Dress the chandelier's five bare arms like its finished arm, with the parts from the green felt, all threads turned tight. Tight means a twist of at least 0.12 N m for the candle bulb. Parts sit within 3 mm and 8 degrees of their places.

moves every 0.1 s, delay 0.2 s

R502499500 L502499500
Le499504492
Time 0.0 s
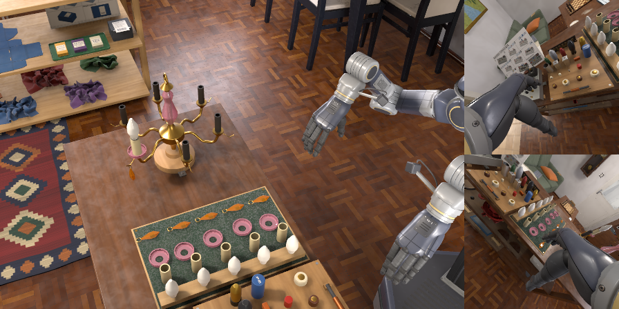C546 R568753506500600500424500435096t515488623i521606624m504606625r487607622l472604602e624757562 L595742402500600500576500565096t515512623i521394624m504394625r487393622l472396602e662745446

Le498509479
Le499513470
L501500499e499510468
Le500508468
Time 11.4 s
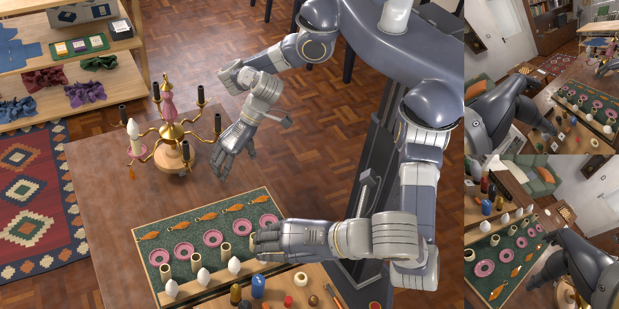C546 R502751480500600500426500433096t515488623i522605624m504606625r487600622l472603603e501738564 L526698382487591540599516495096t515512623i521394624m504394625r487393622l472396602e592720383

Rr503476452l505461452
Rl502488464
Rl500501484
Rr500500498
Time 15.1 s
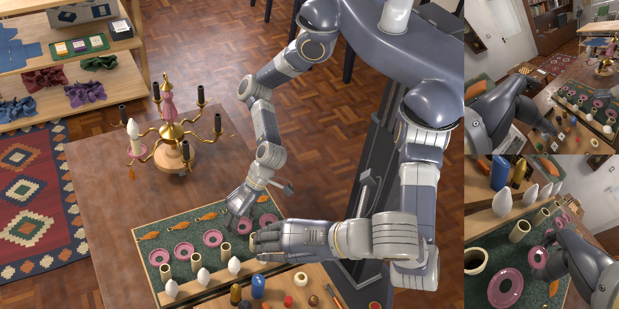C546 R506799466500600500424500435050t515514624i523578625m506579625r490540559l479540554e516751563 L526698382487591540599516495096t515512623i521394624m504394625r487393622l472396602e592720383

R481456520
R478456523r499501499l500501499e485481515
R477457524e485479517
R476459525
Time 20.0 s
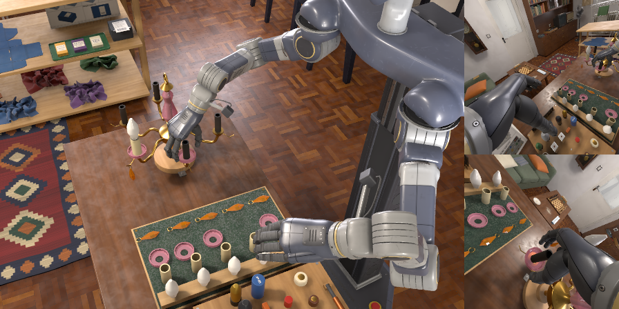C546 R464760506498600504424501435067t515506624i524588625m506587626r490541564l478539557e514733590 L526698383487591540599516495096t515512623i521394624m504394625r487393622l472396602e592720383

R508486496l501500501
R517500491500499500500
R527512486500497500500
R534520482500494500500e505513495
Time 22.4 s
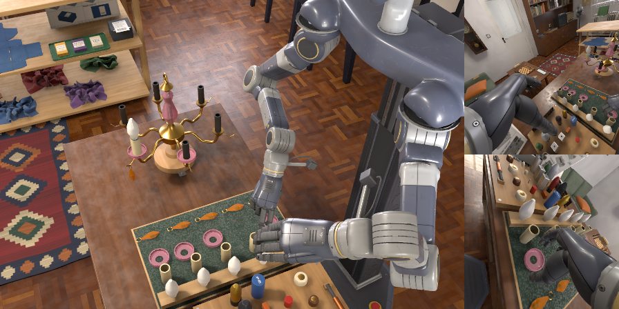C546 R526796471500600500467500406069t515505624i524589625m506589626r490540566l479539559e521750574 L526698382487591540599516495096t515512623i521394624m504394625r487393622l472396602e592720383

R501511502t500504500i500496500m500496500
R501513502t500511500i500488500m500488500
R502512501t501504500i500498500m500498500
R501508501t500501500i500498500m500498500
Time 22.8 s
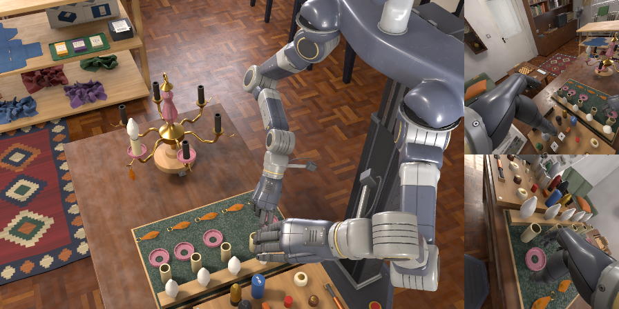C546 R526799471500600500467500406068t515505624i524588625m506588626r490540566l479539559e521750574 L526698382487591540599516495096t515512623i521394624m504394625r487393622l472396602e592720383

Rt500503500i500496500m500496500
Ri500495500
Rt500504500i500496500
Rt500502500i500499500m500499500
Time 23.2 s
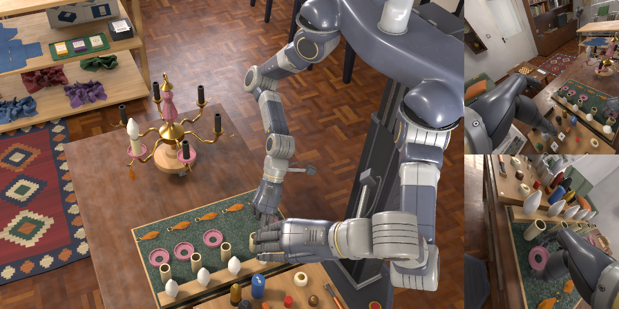C546 R527802471500600500467500406056t515511625i524582625m506582626r490540566l479539559e522750574 L526698382487591540599516495096t515512623i521394624m504394625r487393622l472396602e592720383

Rt501508499i499496500m500496499r500500499l500500499
R500499501t501514498i499494499m500493498r500500497l500500497
R500494501t501514498i499493499
R499486502t500515498i499492499m500491498r500500497l501500497
R494476506500498500500r500500497
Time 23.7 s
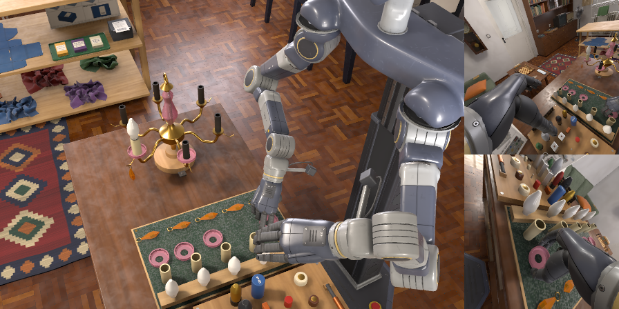C546 R526802471500600500467500406050t515514624i524579625m506579625r490540564l479539558e522750574 L526698382487591540599516495096t515512623i521394624m504394625r487393622l472396602e592720383

R488467510500496500500l501501498
R481463516500492500500r500500497l500500498
R476462520500488500500
R473463522500486500500r500501497l500500498
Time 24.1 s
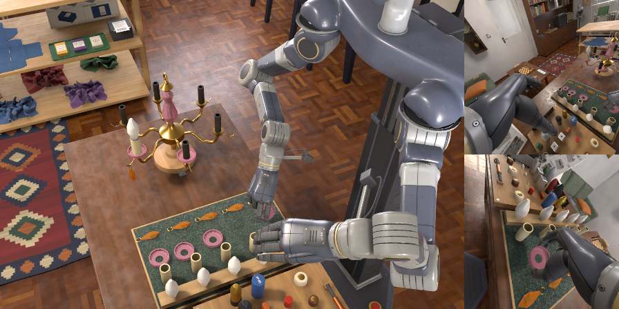C546 R522790474500600500471500404049t515514624i524578625m506579625r490540561l479540555e517747576 L526698382487591540598516495096t515512623i521394624m504394625r487393622l472396602e592720383

R472464523500486500500
R472465524500485499500
R472466526501484499500r499501499l500501499
R473467529500484499500e503461522
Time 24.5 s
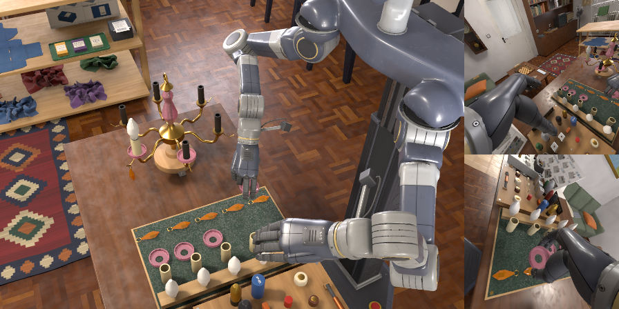C546 R510774484499600500492500400049t515514624i524578625m506579625r490541558l479540553e505726586 L526698382487591540599516495096t515512623i521394624m504394625r487393622l472396602e592720383

R475469532500485499500
R478472536500484499500r500501499l500501499
R481474539500483499500
R485477542500484499500
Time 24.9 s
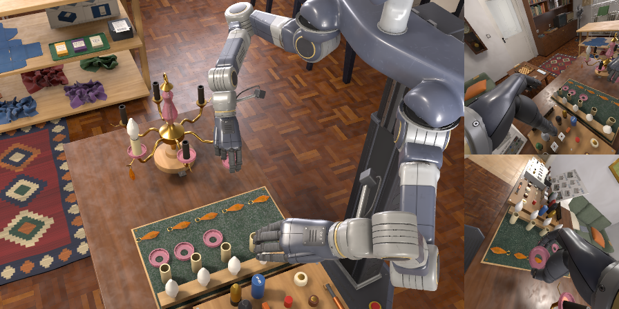C546 R497759497500600500516500401049t515514624i524578625m506579625r490542557l478541552e506708597 L526698382487591540599516495096t515512623i521394624m504394625r487393622l472396602e592720383

R488481546501485500500e517494514
R490485548501485500500e517493514
R492488549501486499500e516494512
R494493546501488499500e515496510
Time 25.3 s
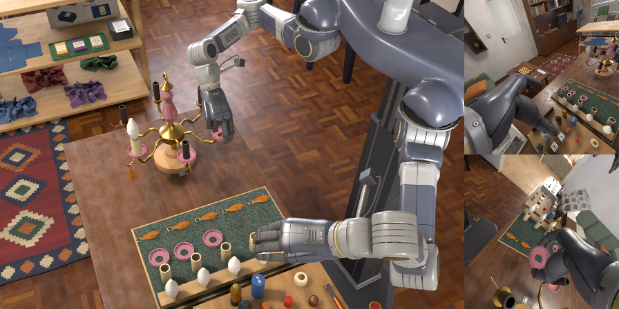C546 R490749516499600500540500408049t515514624i524578625m506579625r490542556l478542551e514704605 L526698383487591540599516495096t515512623i521394624m504394625r487393622l472396602e592720383

R496498539501491499500e512498507
R498504527501495499500e508501504
R499508514
R500506506
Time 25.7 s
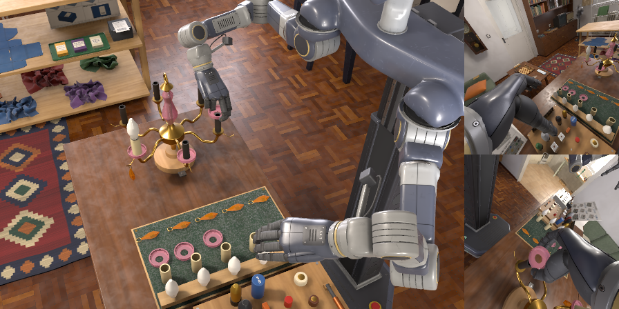C546 R487746534499600499554500416049t515514624i524578625m506579625r490542556l478542551e521702610 L526698383487591540599516495096t515512623i521394624m504394625r487393622l472396602e592720383

R501502502501500499500
hold
hold
R503501501
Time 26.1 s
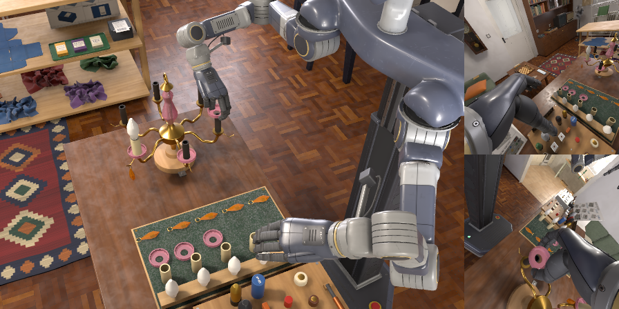C546 R487748537500600500555500416049t515514624i524578625m506579625r490542556l478542551e523703610 L526698383487591540599516495096t515512623i521394624m504394625r487393622l472396602e592720383

R503503501501500500500
R503503500
R502503500501500500500
R502503500
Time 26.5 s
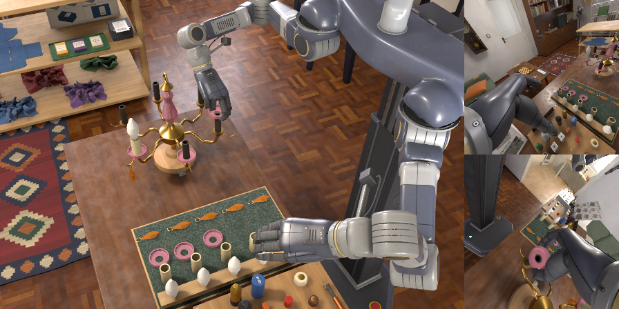C546 R487749537500600501555501416049t515514624i524578625m506579625r490542556l478542551e523704610 L526698383487591540599516495096t515512623i521394624m504394625r487393622l472396602e592720383

R501503500
R501504501
R501504501
hold
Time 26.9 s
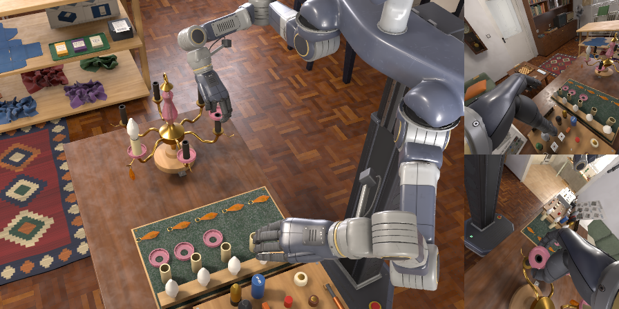C546 R487751537501600502555501416049t515514624i524578625m506579625r490542556l478542551e523704610 L526698383487591540599516495096t515512623i521394624m504394625r487393622l472396602e592720383

hold
R501500500
hold
hold
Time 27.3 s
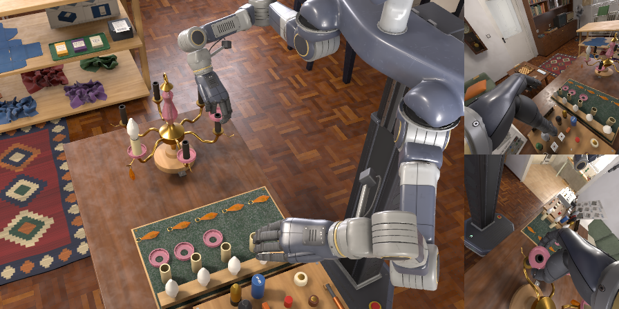C546 R487752537500600502555501416049t515514624i523578625m506579625r490542556l478542551e523705610 L526698383487591540599516495096t515512623i521394624m504394625r487393622l472396602e592720383

hold
R501503500
R501508500
R501515501
R501520501e502509499
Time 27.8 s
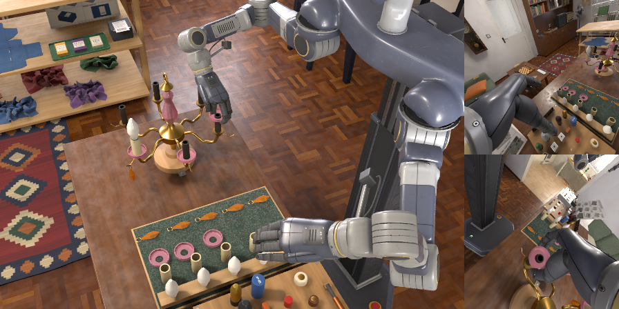C546 R487753537501600502555501416049t515514624i523578625m506579625r490542556l478542551e523705610 L526698383487591540599516495096t515512623i521394624m504394625r487393622l472396602e592720383

R501523500e501508499
R501522500t500511499i500494499m500494499r500501500e501509498
R501516500t500504500i500498500m500498500e501508498
R501510501t500499500i500501500m500501500r500499500e501505499
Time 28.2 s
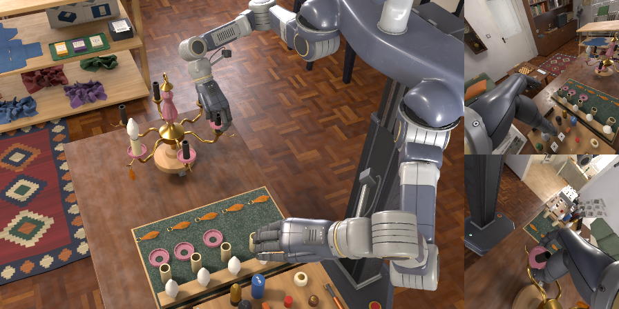C546 R487761537501600502554501416049t515514624i523578625m506579625r490542556l478542551e524709609 L526698383487591540599516495096t515512623i521394624m504394625r487393622l472396602e592720383

R501505501t500498500i500503500m500502500r500499500e500502500
Rt500497500i500504500m500503500
Rt500496500i500504500m500504500
R501499500t500494500i500507500m500506500r500500503l500499504
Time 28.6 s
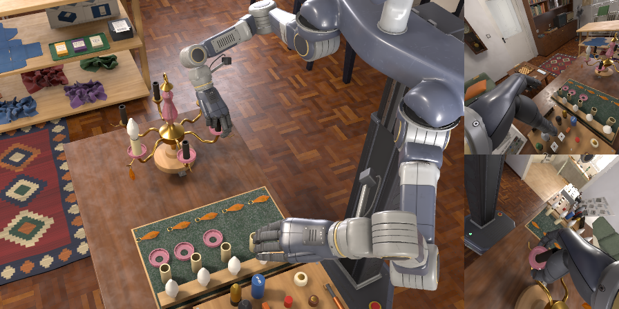C546 R487767537500600502555501416053t514512624i524579625m506581625r490542556l478542551e524711609 L526698383487591540599516495096t515512623i521394624m504394625r487393622l472396602e592720383

Rm500505500r500499504l500499503
Rt501497500r500499507l501498506
Rl500499503
Rr500499504l500500503
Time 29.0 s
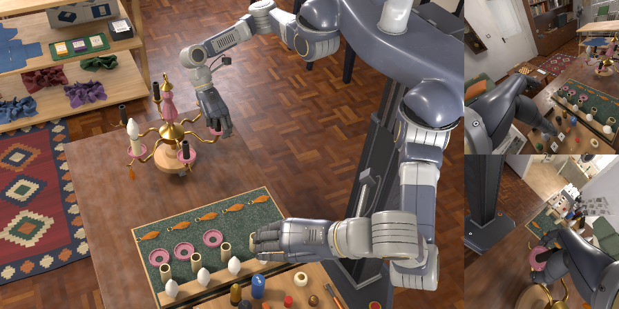C546 R487767537501600502555501416065t514507625i524587625m506587625r490541559l478541554e524711609 L526698383487591540599516495096t515512623i521394624m504394625r487393622l472396602e592720383

R501496500r500500502l500500502
R501490500r500500502
R501481500
R501470500l501500501
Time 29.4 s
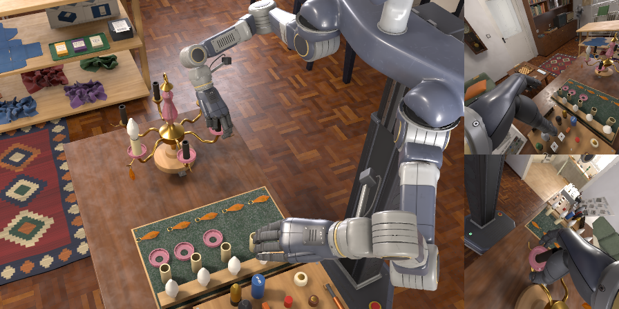C546 R487766537501600502555501416067t515506625i524587625m506587625r490540565l478540558e524711609 L526698383487591540599516495096t515512623i521394624m504394625r487393622l472396602e592720383

R501465501t500499500i500502500m500502500e497483503
R501467501e496482502
R501477495e493488499
R500489485e486493494
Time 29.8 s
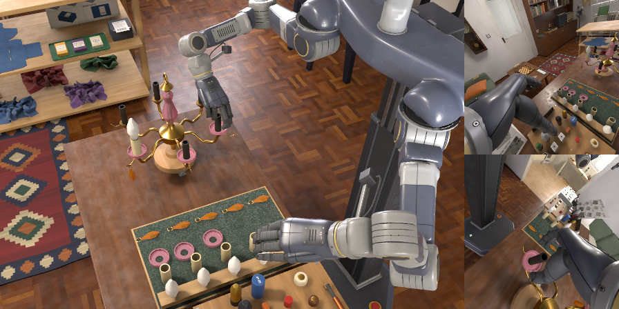C546 R487754537500600502554501416067t515505625i524588625m506588625r490540566l479540559e523706610 L526698383487591540599516495096t515512623i521394624m504394625r487393622l472396602e592720383

R499498473500498500500
R499504461500495500500
R499509454499492500500
R499512451499491500500e461506465
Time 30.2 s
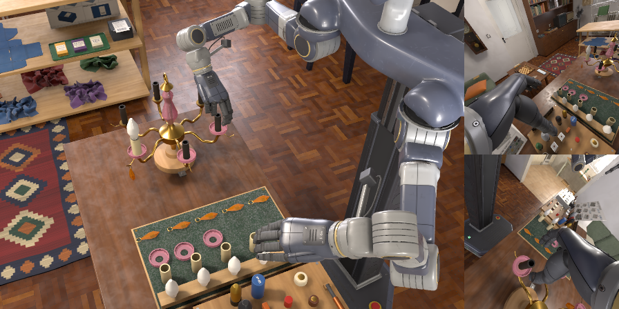C546 R487748530500600502556501417069t515505625i524589625m506589625r490540566l479540559e517702607 L526698383487591540599516495096t515512623i521394624m504394625r487393622l472396602e592720383

R499514451500490501500e463503463
R499517452499489501500e466505459
R499521454499488500500
R499524456499488500500
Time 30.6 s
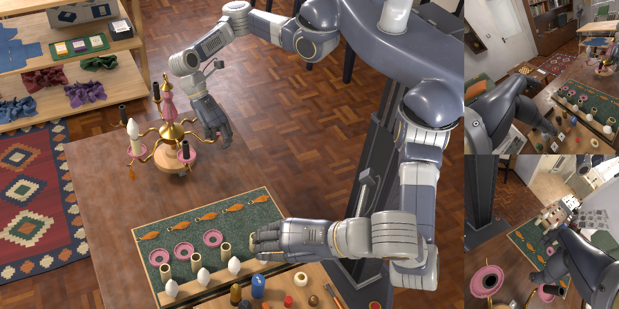C546 R486753508500600502567501425069t515505625i524589625m506589625r490540566l479540559e501705593 L526698383487591540599516495096t515512623i521394624m504394625r487393622l472396602e592720383

R499526457499488501500
R498528459499488501500e483510451
R499530460499488500500e487510449
R499532461499488500500e492512448
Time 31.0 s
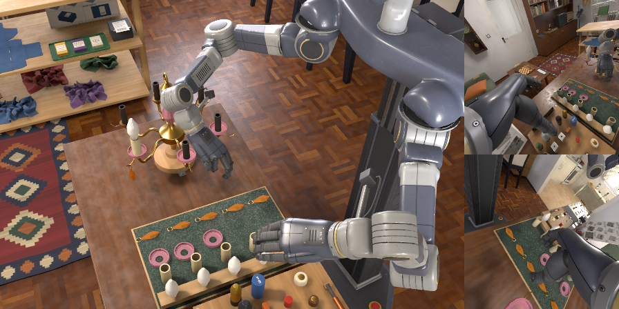C546 R486764488500600501579501439069t515505625i524589625m506589625r490540566l479540559e489710572 L526698382487591540599516495096t515512623i521394624m504394625r487393622l472396602e592720383

R499533462499489501500e496511447
R499534464499489501500
R500534468499490501500
R499533473499492501500
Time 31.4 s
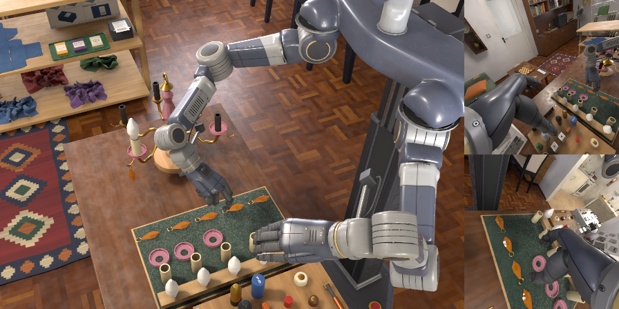C546 R485779470500600501589500455069t515505625i524589625m506589625r490540566l479540559e486715548 L526698382487591540599516495096t515512623i521394624m504394625r487393622l472396602e592720383

R499527481499495500500
R500519491
R500511498
R500504501500500501500
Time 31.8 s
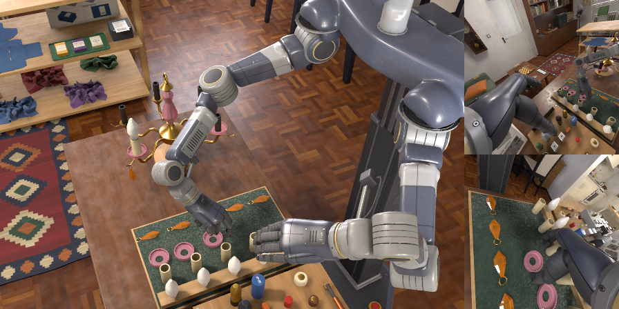C546 R485794457501600500594499466069t515505625i524589625m506589625r490540566l479540559e490720528 L526698382487591540599516495096t515512623i521394624m504394625r487393622l472396602e592720383

hold
hold
hold
R500505502
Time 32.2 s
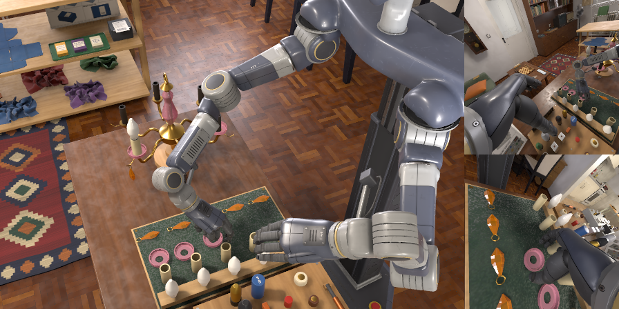C546 R484797456500600500594500467069t515505625i524589625m506589625r490540566l479540559e491722525 L526698382487591540599516495096t515512623i521394624m504394625r487393622l472396602e592720383

R500511502t500504500i500496500m500496500
R500512501t500511500i500488500m500488500
R500511501t500504500i500498500m500498500
R501507502t500501500i500498500m500498500
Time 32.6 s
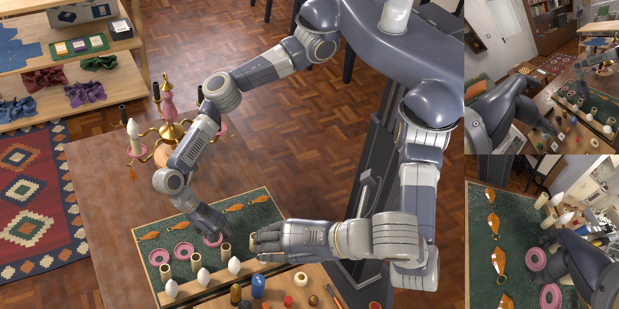C546 R484799456500600500594500467068t515505625i524588625m506588625r490540566l479540559e492723524 L526698382487591540599516495096t515512623i521394624m504394625r487393622l472396602e592720383

Rt500503500i500496500m500496500
Ri500495500
Ri500496500
Ri500499500m500499500
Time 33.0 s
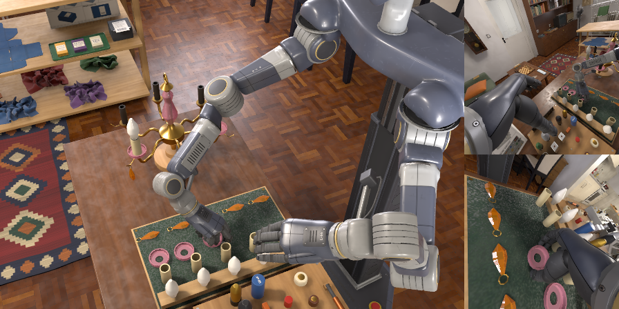C546 R484802456500600500594500467056t515511625i524582625m506582625r490540566l479540559e493724523 L526698382487591540599516495096t515512623i521394624m504394625r487393622l472396602e592720383

Rt500508499i499496499m500497499r500500498l500500499
R500499501t501514498i499494499m500494498r500500497l500500497
R501494501t501514498i499493499m500493498e497494501
R502485503t501515498i499492499m500492499r500500497l501500498
R504474512499501500500i499491499r500500497l501501498
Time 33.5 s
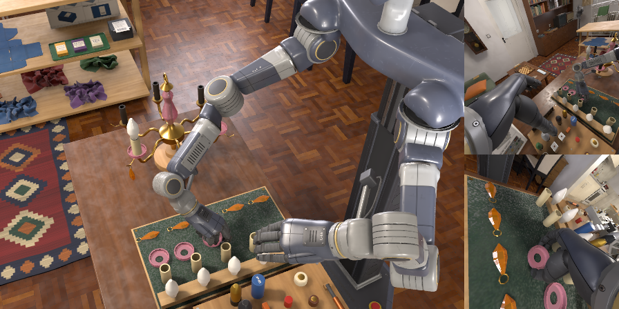C546 R484802456500600500594500467050t515514624i524579625m506580625r490540564l479540557e493724523 L526698382487591540599516495096t515512623i521394624m504394625r487393622l472396602e592720383

R507466521499502500500l501501498
R509462530500504500500r500500497l500500498
R510462536500506500500l500500498e492486550
R511463538500507499500r500501497l500500498
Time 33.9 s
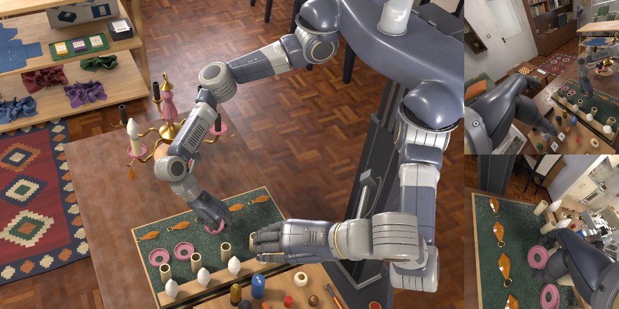C546 R486790462500600500593500464050t515514624i524579625m506579625r490540561l479540555e488720534 L526698382487591540599516495096t515512623i521394624m504394625r487393622l472396602e592720383

R513464539501507499500
R513465540500507499500l500501498
R512466540500508499500r499501499e509486547
R512467541500508499500e513485546
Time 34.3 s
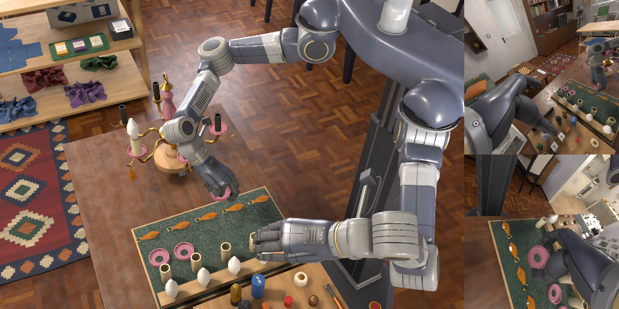C546 R491773479499600500589501455050t515514624i524579625m506579625r491541558l479540552e487715558 L526698382487591540599516495096t515512623i521394624m504394625r487393622l472396602e592720383

R510468543500508500500e518486546
R508470544501508500500r500501499e522487545
R506472545501508499500e525488541
R502474547500508499500e529489539
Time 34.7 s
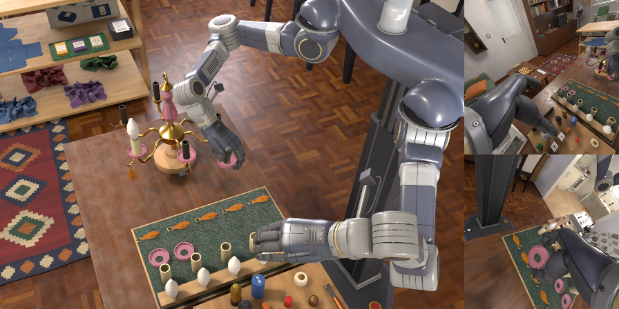C546 R495759498499600499583500444050t515514624i524579625m506579625r490542557l478541551e493709580 L526698382487591540599516495096t515512623i521394624m504394625r487393622l472396602e592720383

R499477548500508499500e531489535
R495480549500508499500e533492531
R491484550501508500500e532492526
R487489550501508500500e530491522
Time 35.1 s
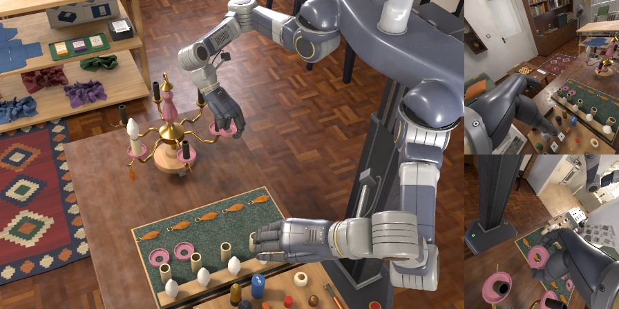C546 R495748519500600499575500433050t515514624i524579625m506579625r490542556l478541551e507703599 L526698383487591540599516495096t515512623i521394624m504394625r487393622l472396602e592720383

R483492549500507500500e526493517
R480496549500507499500e521496512
R478499548501507499500e514498507
R476502548501507500500e510497505
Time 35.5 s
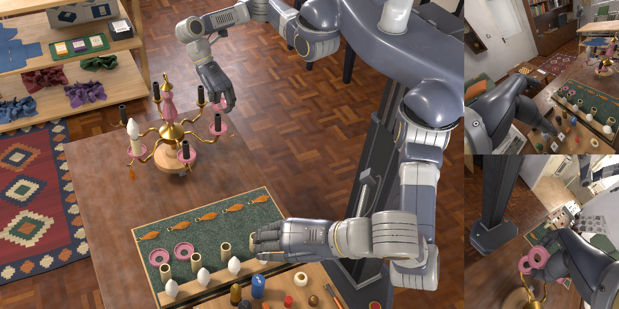C546 R488743541500600499566500425050t515514624i524579625m506579625r490542556l478541551e521700610 L526698383487591540599516495096t515512623i521394624m504394625r487393622l472396602e592720383

R476504547501507501500e506497503
R478505543501506500500e502499501
R482507537501505500500e497499499
R488510525
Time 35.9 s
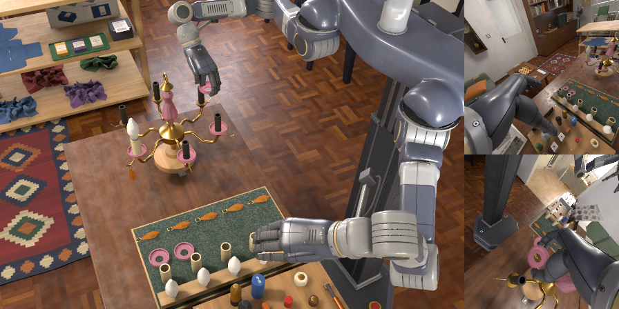C546 R477744562500600499557499418050t515514624i524579625m506579625r490542556l478541551e527700613 L526698383487591540599516495096t515512623i521394624m504394625r487393622l472396602e592720383

R494509512
R498506504
hold
hold
